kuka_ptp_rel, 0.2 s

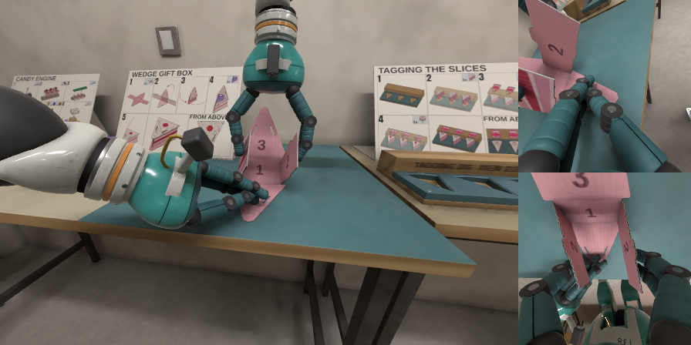R joints 123 58 -94 105 -70 74 -4, 462 -94 87, -9 6 -99, -30 -95 -3, 79, tips 0 -49 146, 12 47 147, -12 48 147. L joints 68 55 -65 127 -135 32 -108, 405 -53 13, 23 -82 -52, -86 9 -51, 0, tips 0 -25 141, 12 -23 157, -12 -23 157. Torso joints 411. Base. Head -12 22. Camera 190 -19 158, 91 -19 -37, -21 -98 0

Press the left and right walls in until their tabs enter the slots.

R: PTP_REL {A1 0.15, A2 -0.75, A3 -0.08, A4 -0.61, A5 0.11, A6 0.23, A7 1.08}
R: GRIP(73.0)
R: SET_thumb({thumb_x 0.0, thumb_y -1.6, thumb_z 0.0})
R: SET_index({index_x 0.0, index_y -2.9, index_z 0.0})
R: SET_middle({middle_x 0.0, middle_y -2.8, middle_z 0.0})
L: PTP_REL {A1 0.02, A2 0.01, A3 -0.03, A4 -0.05, A5 0.06, A6 -0.06, A7 -0.05}
L: SET_thumb({thumb_x 0.0, thumb_y -0.2, thumb_z -0.2})
L: SET_index({index_x 0.0, index_y -0.6, index_z 2.0})
L: SET_middle({middle_x 0.0, middle_y -2.7, middle_z 0.6})
